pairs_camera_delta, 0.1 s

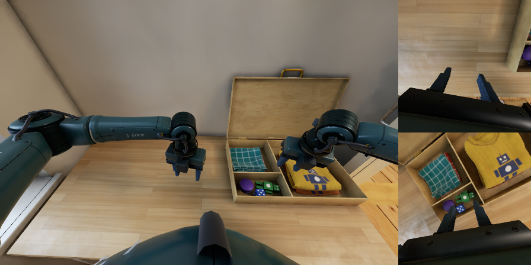R 292 107 485, 2 56 83, 95 26 -19, 40. L -39 142 504, 0 74 67, 97 17 -18, 61. Base. Head 4 42. Camera 1323, 0 -74 -67

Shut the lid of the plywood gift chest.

R: position x=+2 y=-8 z=-3 rotation rx=+3.5 ry=+2.0 rz=+4.5 | L: position x=+0 y=+0 z=+0 | base forward=+0 left=+0 turn_left=+0.0 | head pan=-0.1 tilt=+0.0
